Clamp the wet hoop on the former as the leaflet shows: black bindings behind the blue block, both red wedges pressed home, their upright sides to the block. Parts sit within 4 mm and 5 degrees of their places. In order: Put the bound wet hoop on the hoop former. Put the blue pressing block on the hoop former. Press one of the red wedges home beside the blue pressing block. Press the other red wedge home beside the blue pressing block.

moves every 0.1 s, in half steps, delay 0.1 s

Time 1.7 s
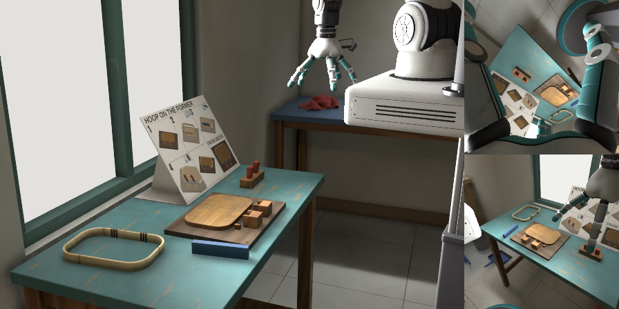C516 R571559637500600500446500416158t500382627i594469642m569595629r431595629l406469642e595429564

R503504499
R503518499e499518502
R501534498e500536500
R501542498e501544498
R500536500e502542496
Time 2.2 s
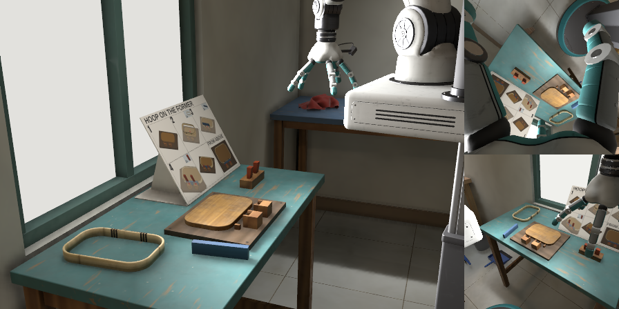C516 R571563637500600500446500416158t500382627i594469642m569595629r431595629l406469642e595433565

R503524499e502530496
hold
R501500498
hold
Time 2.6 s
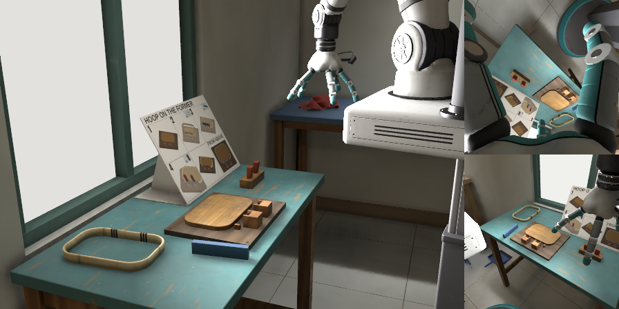C516 R571569637500600500446500416158t500382627i594469642m569595629r431595629l406469642e596439564

hold
hold
R480506482500496500500
R456512462500490500500
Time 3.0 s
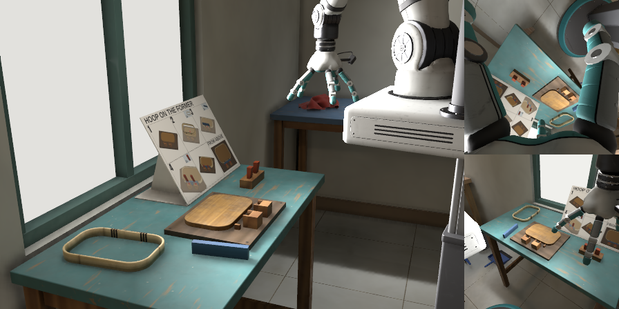C516 R570569637500600500446500416158t500382627i594469642m569595629r431595629l406469642e595439564

R434516443500484500500
R423520433500480500500
R416522430500478500500
R416522430499474502500
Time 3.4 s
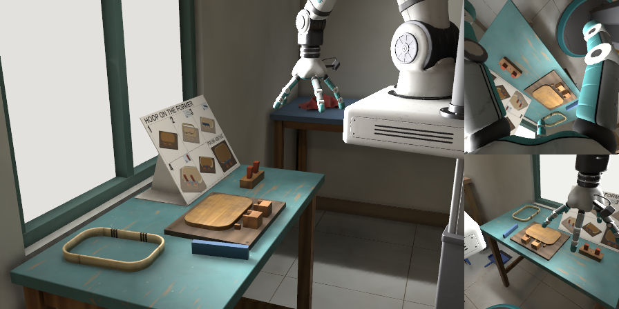C516 R555573625501600500457500410158t500382627i594469642m569595629r431595629l406469642e591439562

R416520430499472502500
R416522430499470502500
R416522430499468502500
R416522430499468502500
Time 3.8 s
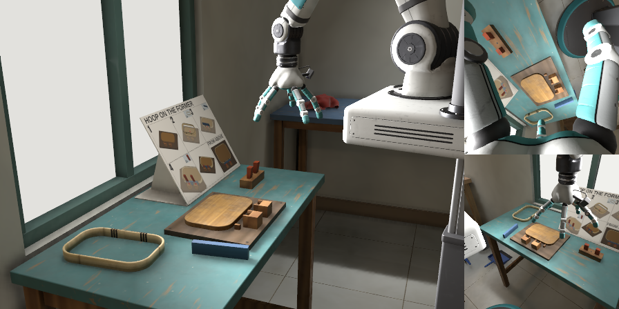C516 R537578610501600500477500403158t500382627i594469642m569595629r431595629l406469642e583440559

R416522430499466502500
R416522430499464502500
R418522431499464502500
R418522431499462502500
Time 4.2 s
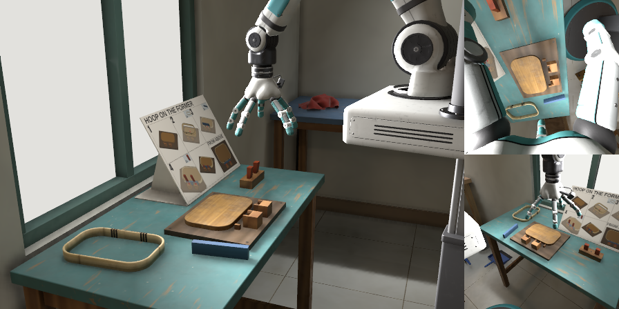C516 R518583595501600501503501400158t500382627i594469642m569595629r431595629l406469642e573443556

R416522430499462502500
R415520432499462502500
R417520433499462502500
R417522433499462502500
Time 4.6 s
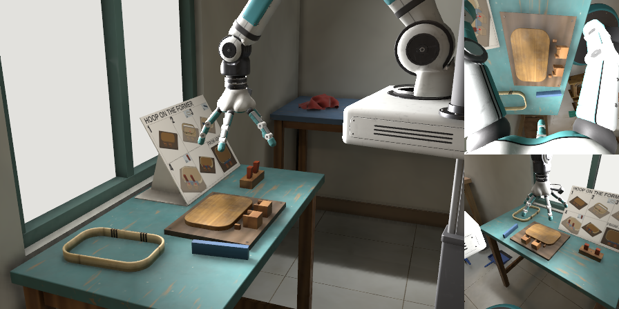C516 R500588580501600501530501405158t500382627i594469642m569595629r431595629l406469642e562447553

R418522431497460501500
R417522433496460503500
R417520433498462504500
R418520431499464502500
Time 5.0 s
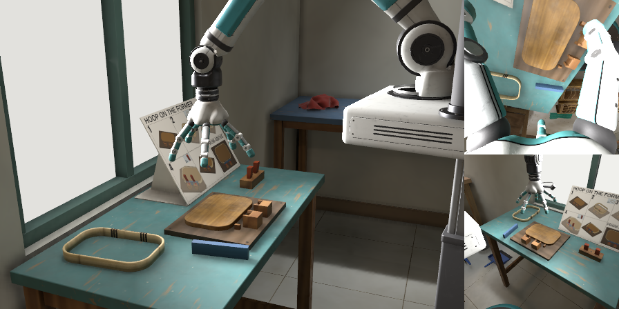C516 R481593565501600500557500418158t500382627i594469642m569595629r431595629l406469642e550455548

R418520431499464502500
R417522433499466502500
R417522433499468502500
R417522433499468502500
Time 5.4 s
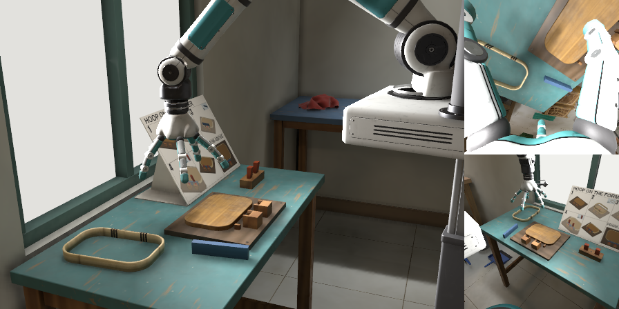C516 R463598550501600500576500435158t500382627i594469642m569595629r431595629l406469642e539465541

R418526433499468502500
R420532434499470502500
R424544436499474502500
R430558441499476502500
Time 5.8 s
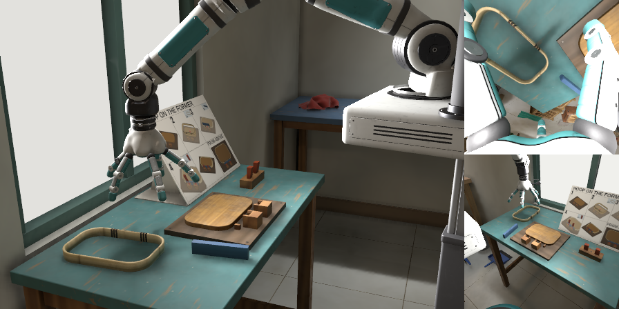C516 R445605536501600500589499454158t500382627i594469642m569595629r431595629l406469642e528479534

R443574452499478502500
R455584464499482502500
R474580479499488502500
R491566491498494504500
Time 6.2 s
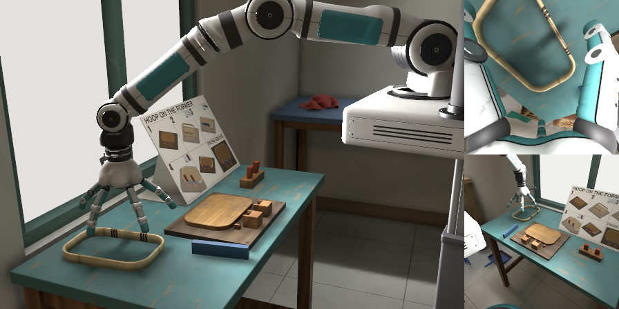C516 R433621526501600500595499468158t500382627i594469642m569595629r431595629l406469642e520502529

R500534500
R503510504
hold
hold
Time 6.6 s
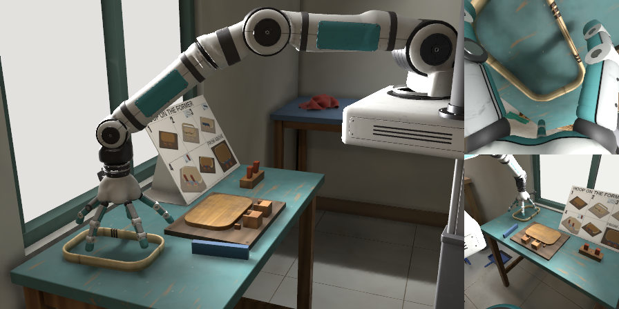C516 R432628525500600500595500470158t500382627i594469642m569595629r431595629l406469642e519511528

hold
hold
R504496502
R505494503
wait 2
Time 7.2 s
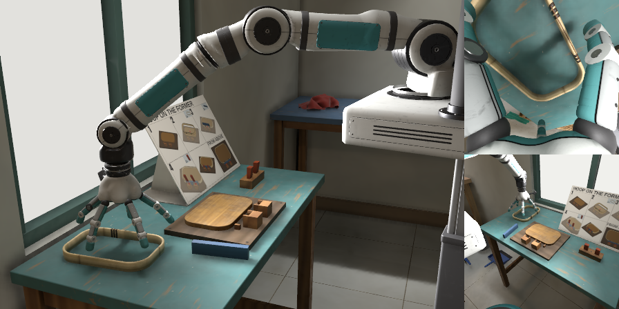C516 R432628526500600500595500470158t500382627i594469642m569595629r431595629l406469642e519510529

hold
R504514497
R506530496503500499500
R506540496
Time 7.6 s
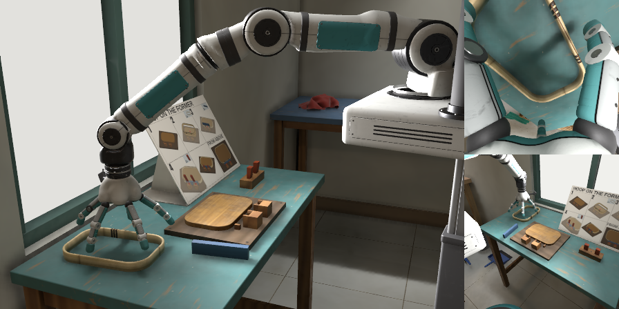C516 R433630525500600500595500470158t500382627i594469642m569595629r431595629l406469642e519511529

R503538499
R504530502
R504518502
R502508501
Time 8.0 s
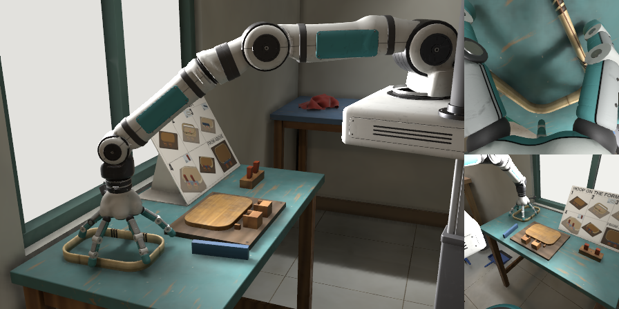C516 R433638525501600501595500470158t500382627i594469642m569595629r431595629l406469642e518518528

hold
hold
hold
R504476500
R504454500
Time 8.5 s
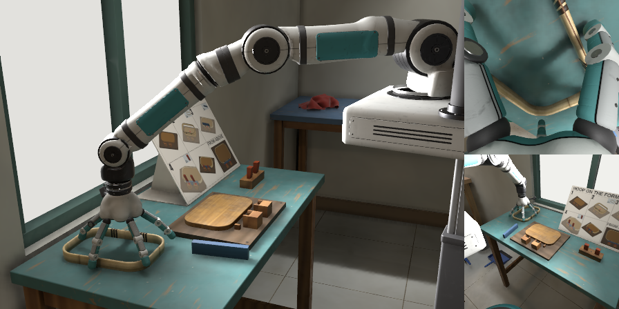C516 R433639525500600501595500470158t500382627i594469642m569595629r431595629l406469642e518520528

R502444501
R504452502
R502470501
hold
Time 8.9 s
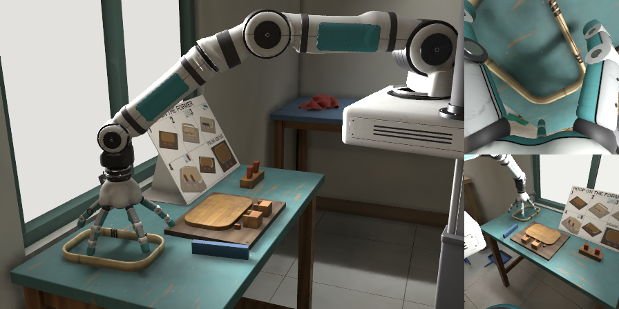C516 R433629525500600501595500470158t500382627i594469642m569595629r431595629l406469642e519511528

hold
hold
hold
R503510504497500501500
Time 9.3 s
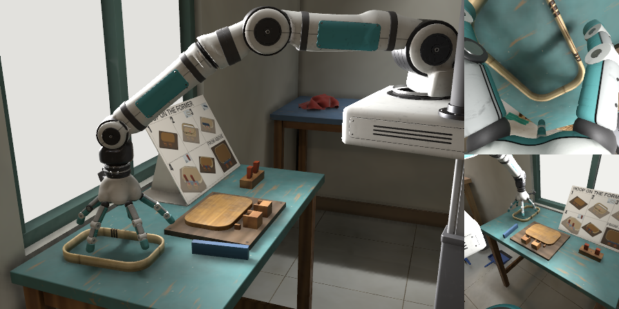C516 R433628525500600501595500470158t500382627i594469642m569595629r431595629l406469642e519510528

R499524506
R500534504
R502536501
R504530500
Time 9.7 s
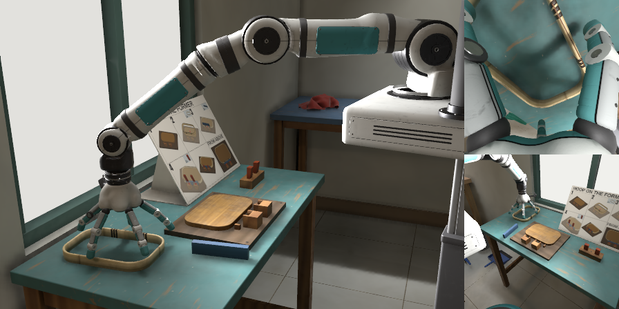C516 R432634526500600500595499470158t500382627i594469642m569595629r431595629l406469642e518515529

R504520500
R502508501
hold
hold
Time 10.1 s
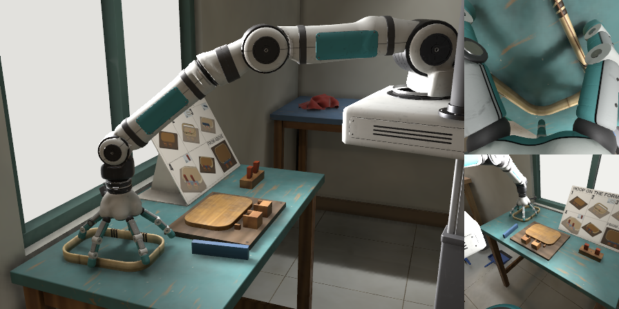C516 R432638526500600500595500470158t500382627i594469642m569595629r431595629l406469642e518520529

R504498500
Ri493502504l507502504
Ri488504505l512504505
Ri485505506l515505506
Ri488504504l512504504
Ri487504504l513504504
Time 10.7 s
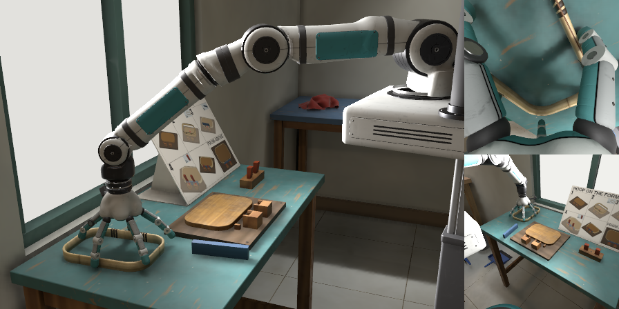C516 R432638526500600500595500470158t500382627i585472646m569595629r431595629l416473646e518520529

Ri483505505l517505505
hold
Ri484503504l516503504
Ri484501504l516501504
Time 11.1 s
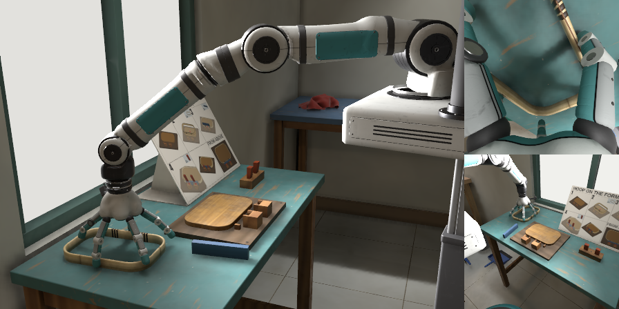C516 R432638526500600500595500470158t500382627i583475647m569595629r431595629l417476647e518520529

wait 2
R504470502
R505442503500502500500
R513416510500512500500
R529408522500524500500
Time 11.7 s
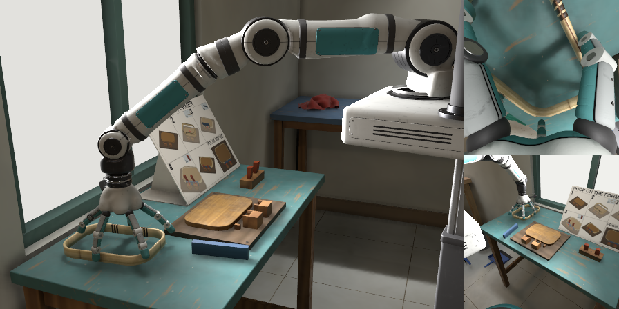C516 R432633526500600500595500469158t500382627i583475647m569595629r431595629l417475647e518514529

R548414540500538500500
R566434553500552500500
R577456562500566500500
R582470567499572497500
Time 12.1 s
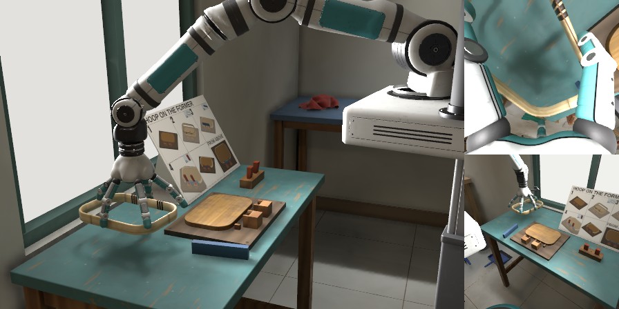C516 R441616533499600500583501445158t500382627i583475647m569595629r431595629l417475647e523491533

R584484570499576497500
R584492570501580498500
R585496568501580498500
R585500568501578498500
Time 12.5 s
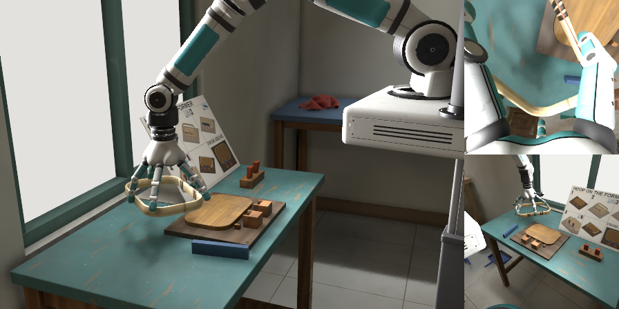C516 R459612548499600500541500409158t500382627i583475647m569595629r431595629l417475647e530477540

R585506568501574498500
R583514567500570500500
R580528566500562500500
R572540558501550498500
